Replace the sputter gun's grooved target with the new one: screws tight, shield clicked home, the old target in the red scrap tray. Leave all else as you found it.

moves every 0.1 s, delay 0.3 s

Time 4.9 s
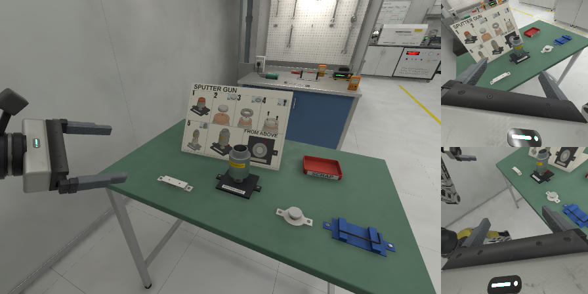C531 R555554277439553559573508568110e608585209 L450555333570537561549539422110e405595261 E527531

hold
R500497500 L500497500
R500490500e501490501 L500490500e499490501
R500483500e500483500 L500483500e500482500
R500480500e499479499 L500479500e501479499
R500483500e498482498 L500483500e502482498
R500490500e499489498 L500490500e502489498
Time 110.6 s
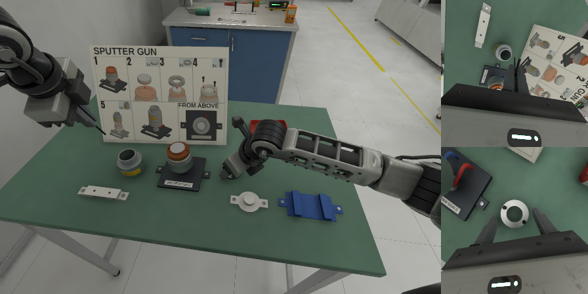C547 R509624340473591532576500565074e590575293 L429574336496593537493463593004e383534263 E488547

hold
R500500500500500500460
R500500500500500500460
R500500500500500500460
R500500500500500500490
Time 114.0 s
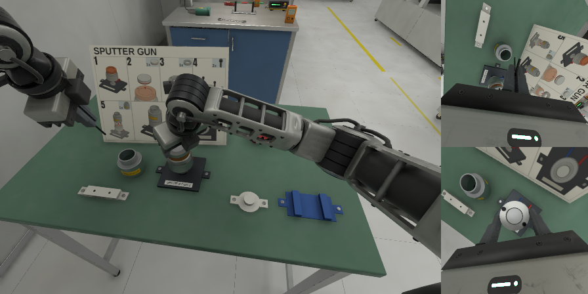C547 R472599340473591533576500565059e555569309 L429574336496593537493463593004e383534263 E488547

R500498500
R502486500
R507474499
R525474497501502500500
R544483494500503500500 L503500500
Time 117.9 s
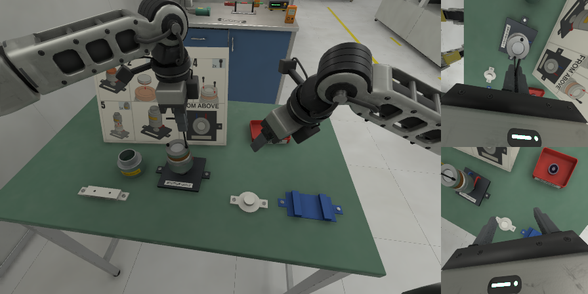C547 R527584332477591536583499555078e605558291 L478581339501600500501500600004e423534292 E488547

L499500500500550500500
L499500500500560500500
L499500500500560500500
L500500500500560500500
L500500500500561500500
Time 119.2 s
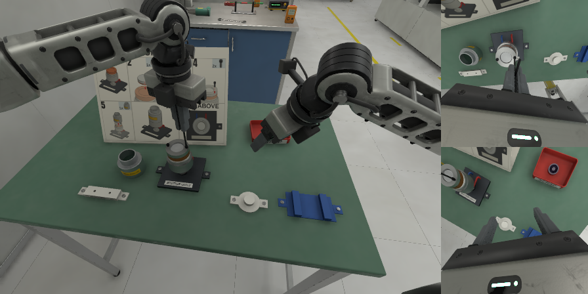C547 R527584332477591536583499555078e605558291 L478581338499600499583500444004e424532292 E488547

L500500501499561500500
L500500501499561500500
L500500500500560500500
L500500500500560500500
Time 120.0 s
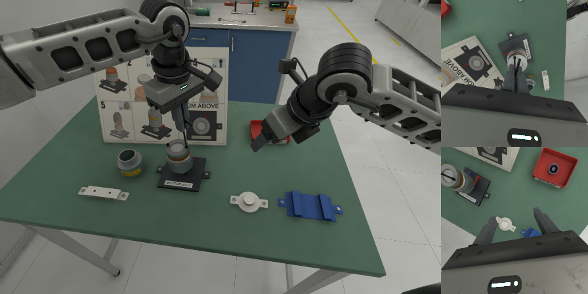C547 R527584332477591536583499555078e605558291 L478581339499600501436500423004e423531292 E488547

L500500500500561501500
L500499500500556501500
L500497500500529500500
L500495500500497500500
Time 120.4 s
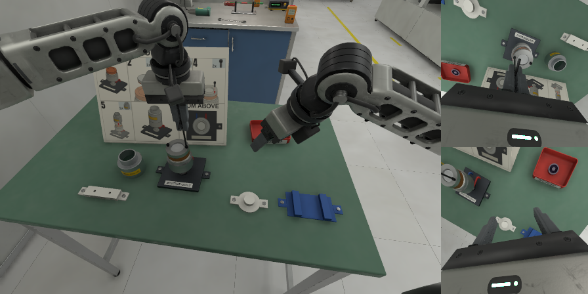C547 R527584332477591536583499555078e605558291 L478581339501600501400501502004e422531292 E488547

L500494500500469500500
L500497500500450500500
L500500500500442500500
L500501500500441500500
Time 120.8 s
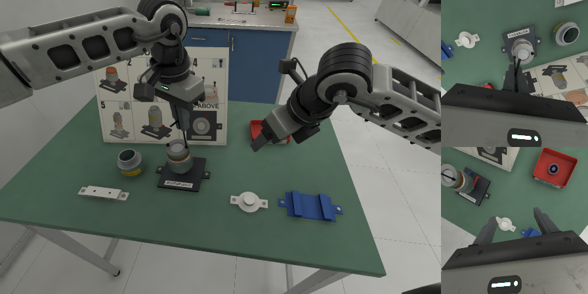C547 R527584332477591535583499555078e605558291 L478580339501600501416500554004e422531292 E488547

L500500500500441500500
L500500500500441500500
L500500500500441500500
L499500500500441500500
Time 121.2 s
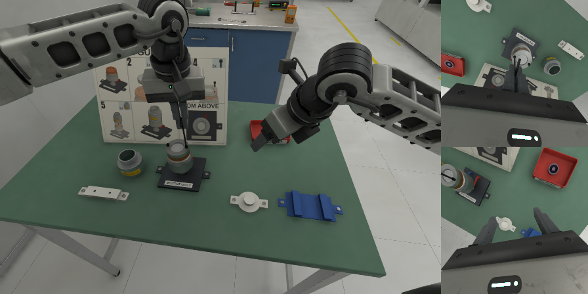C547 R527584332477591536583499555078e605558291 L478580339500600501403500478004e423530292 E488547

L499500500501441500500
L500500500501441500500
L500500499500441500500
L500500499500441499500
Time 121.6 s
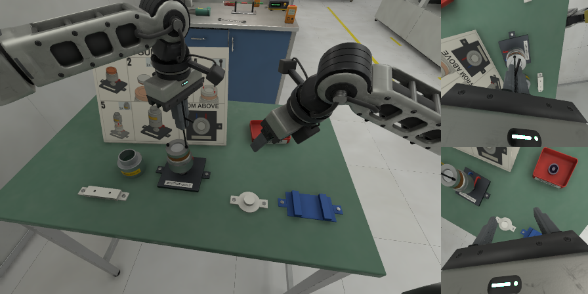C547 R527584332477591536583499555078e605558291 L478580339499600500455500411004e424530292 E488547

L500500500500441500500
L500500500500441500500
L501500500500441500500
L500500500500441500500
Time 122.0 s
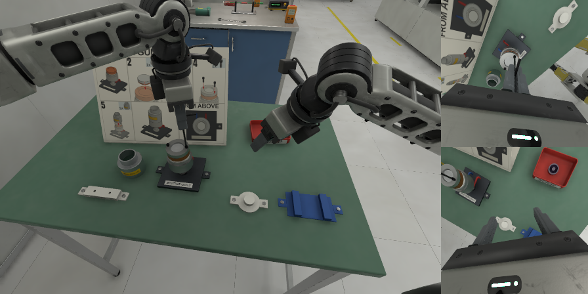C547 R527584332477591536583499555078e605558291 L478580339499600500529500404004e424530292 E488547

L500500500500440500500
L500500500500440500500
L500500500500441500500
L500500500500441500500
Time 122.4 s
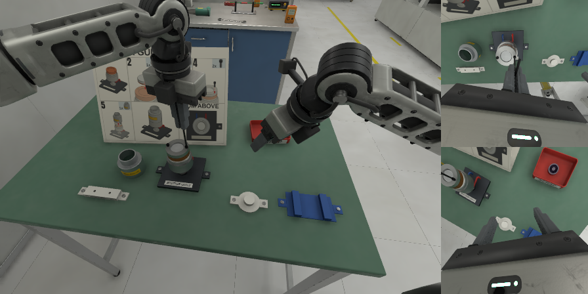C547 R527584332477591536583499555078e605558291 L478580339500600499596500471004e424531292 E488547

L500500500500441500500
L500500500500441500500
L501500500500441500500
L501501500500445500500
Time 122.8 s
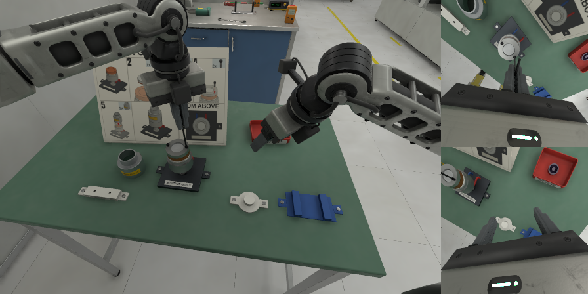C547 R527584332477591536583499555078e605558291 L478580339501600499583500556004e423531292 E488547

L500503500500465500500
L500505500500487500500
L500504500
L500502500500500500500
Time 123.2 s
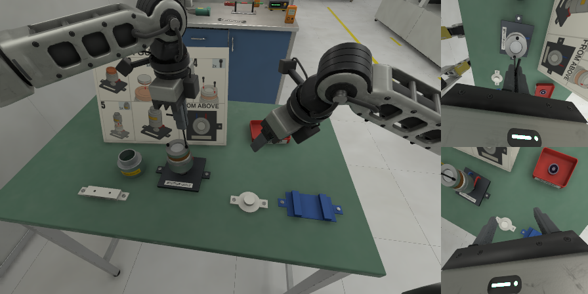C547 R527584332477591536583499555078e605558291 L478580339501600500513500599004e423531292 E488547

hold
hold
L500500500500525500500
L500500500500550500500
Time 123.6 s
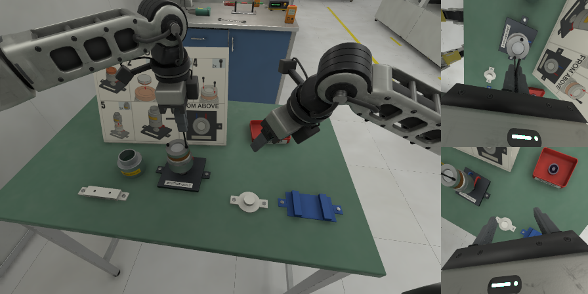C547 R527584332477591536583499555078e605558291 L478581339501600500501500600004e423532292 E488547

L500500500500559500500
L500500500500560500500
L500500500501560500500
L500500500501560500500
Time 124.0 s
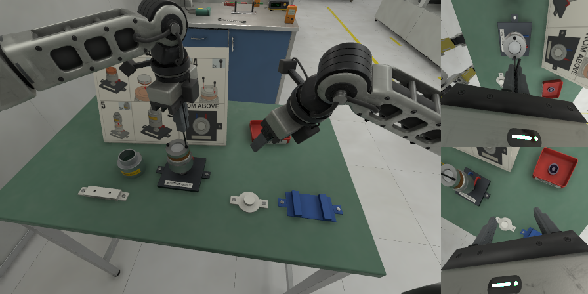C547 R527584332477591536583499555078e605558291 L478581339501600499546500589004e423532292 E488547

L500500500500561500500
L500500501500561500500
L500500500500561500500
L500500500500560500500
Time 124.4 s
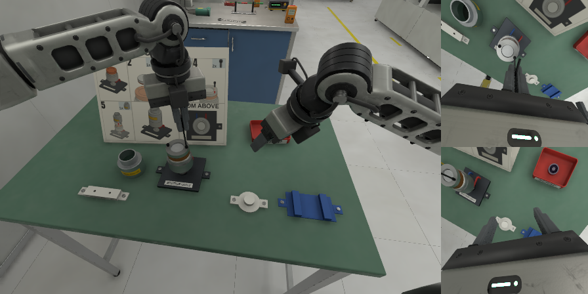C547 R527584332477591536583499555078e605558291 L478581338500600499598500520004e423531292 E488547

L500500500500560500500
L500500500500561500500
L500500500500561499500
L500500501500561499500
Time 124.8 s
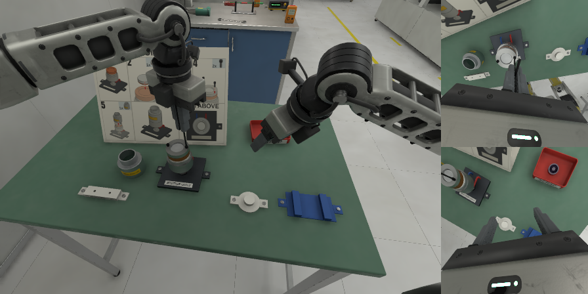C547 R527584332477591536583499555078e605558291 L478581338499600499577500436004e424531292 E488547

L500500501500561500500
L500500500500560500500
L500500500500560500500
L500500500500561500500
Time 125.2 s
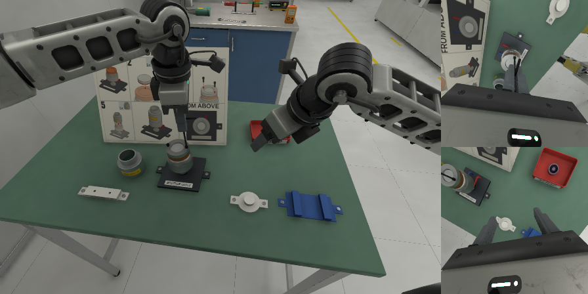C547 R528584332477591536583499555078e605558291 L478581339499600500497500400004e423531292 E488547

L501500500500561500500
L500500500500561500500
L500500500500561500500
L500500500500560501500
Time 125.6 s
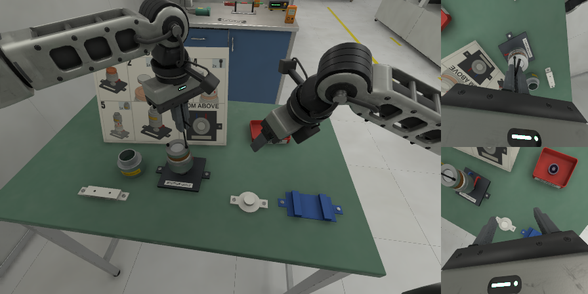C547 R527584332477591536583499555078e605558291 L478581339500600501420501440004e423531292 E488547

L500500500500560501500
L500499500500556501500
L500497500500529500500
L500495500500497500500
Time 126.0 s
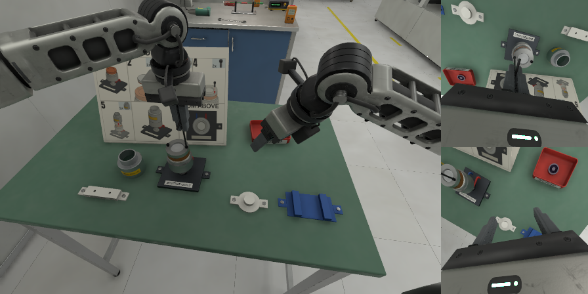C547 R527584332477591536583499555078e605558291 L478581339501600501401501514004e422531292 E488547

L500494500500469500500
L500497500500450500500
L500500500500443500500
L500501500500442500500
